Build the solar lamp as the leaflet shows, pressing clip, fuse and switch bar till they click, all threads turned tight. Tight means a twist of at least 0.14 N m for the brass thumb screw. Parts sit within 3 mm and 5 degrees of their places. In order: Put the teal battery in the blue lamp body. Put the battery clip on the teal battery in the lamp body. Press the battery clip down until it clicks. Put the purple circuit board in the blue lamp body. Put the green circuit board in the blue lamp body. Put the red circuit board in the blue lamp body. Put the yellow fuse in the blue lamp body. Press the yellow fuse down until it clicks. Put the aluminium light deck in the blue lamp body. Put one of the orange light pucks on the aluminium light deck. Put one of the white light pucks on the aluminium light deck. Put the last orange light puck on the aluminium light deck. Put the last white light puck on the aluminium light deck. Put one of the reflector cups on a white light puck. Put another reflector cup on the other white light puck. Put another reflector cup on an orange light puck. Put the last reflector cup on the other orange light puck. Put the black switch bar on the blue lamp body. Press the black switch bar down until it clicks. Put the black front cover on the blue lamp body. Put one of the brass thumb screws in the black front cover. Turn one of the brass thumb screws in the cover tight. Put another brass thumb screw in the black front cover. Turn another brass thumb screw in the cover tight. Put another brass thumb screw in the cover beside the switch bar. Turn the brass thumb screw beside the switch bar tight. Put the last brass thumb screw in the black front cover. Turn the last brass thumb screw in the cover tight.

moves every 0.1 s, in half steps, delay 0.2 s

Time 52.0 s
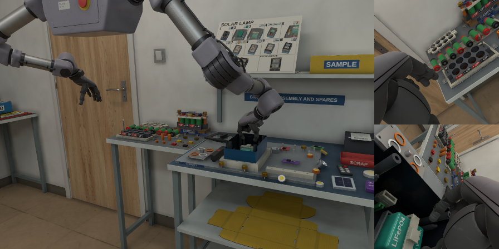C514 R566588541516594531426490567020t515521624i522567626m505544574r489540566l473538559e526512461 L378552605500600500452500412096t515512623i526395624m505394625r484394622l460398603e303482536

R505498504468508524500t500510500i500496500
R505498504471508524500t500506499i499492498m500500499
R505504504474506521500t500499500i500499500m500499500
R503518504t500501500i500500501m500500501
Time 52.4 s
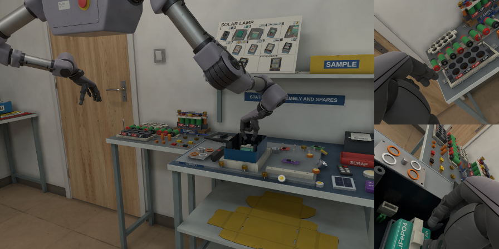C514 R567588542500600509432493573005t515531624i522560625m505544574r489540566l473538559e528513473 L379552605500600500452500412096t515512623i526395624m505394625r484394622l460398603e303482536

R499524502494500504500t500505499i500497499m500500501
R498516499t502518494i499483493m500500497r500500498l500500498
R500506500t500501500i500501500m500500499r500500501l500500501
Rr500500501l500500501
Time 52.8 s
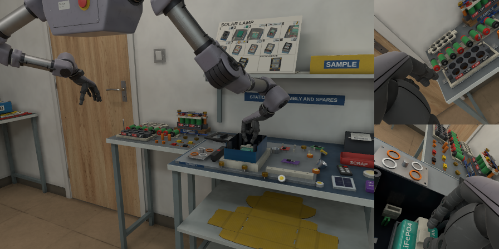C514 R566591542495600502433495574000t516537623i521553624m505544574r489540566l473538559e529513481 L378552605500600500452500412096t515512623i526395624m505394625r484394622l460398603e303482536

Rt499495502i500506503m500500502r500500501
Rt500501501i500500501
Rt500505499i499493498m500501500r500500499l500500499
Rt500500501i500499500m500501500r500499500l500500499
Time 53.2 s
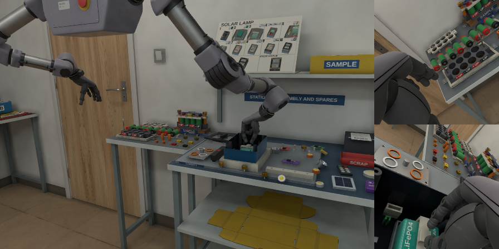C514 R567591542495600502433495574001t515535624i521557626m505543574r489540566l473538560e529513481 L378552605500600500452500412096t515512623i526395624m505394625r484394622l460398603e303482536

Rt499500500i500499500m500501500r500499500l500500501
Rt501511496i499490496m500499499r500500499l500500499
Rt500501500i500501500m500499500r500501500l500500501
Rt501504499i500497499l500500499
Rt500500501i500501500m500500497r500500497l500500498
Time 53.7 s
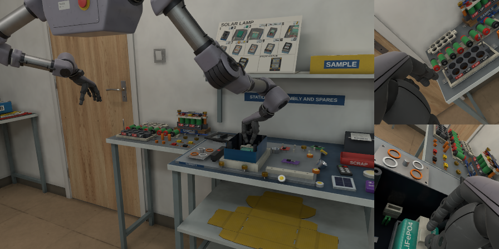C514 R567591542495600502433495574000t515540623i521551624m505544574r489540565l473538559e529513481 L378552605500600500452500412096t515512623i526395624m505394625r484394622l460398603e303482536

Rt501507498i500493497m500500497r500500497
Rt499497501i500503501m500500501r500500501l500500501
Rt500497501i500504502
R500504500
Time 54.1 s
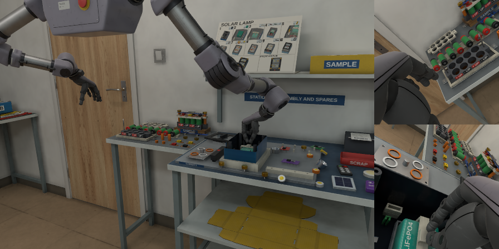C514 R567591542495600502433495574000t515541623i521551624m505543571r489540563l473538557e529513481 L378552605500600500452500412096t515512623i526395624m505394625r484394622l460398603e303482536

R500508500
R500508500
R502506501
R500508500
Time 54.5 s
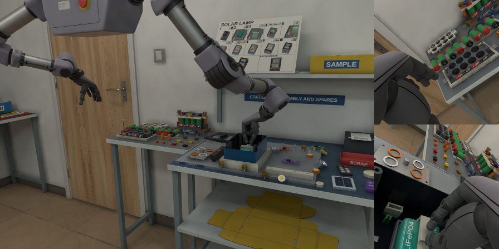C514 R567592542495600502433495574000t515538624i521556626m505543574r489540566l473538559e529514482 L378552605500600500452500412096t515512623i526395624m505394625r484394622l460398603e303482536

R500508500
R500508500
R498512499
R498514499
